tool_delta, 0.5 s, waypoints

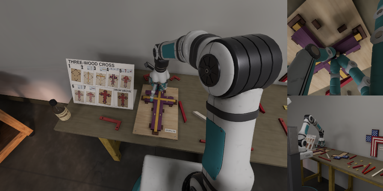R 87 627 533, 1 100 0, 99 -1 -15, 8, tips 0 -12 146, 97 -31 142, 6 9 146, -7 10 145, -89 -29 145. Base. Camera 705, 0 80 61, 100 0 0

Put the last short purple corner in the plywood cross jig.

R500499519500500501492t500513492i503499498m493489493r506491494l500500500 B500500500
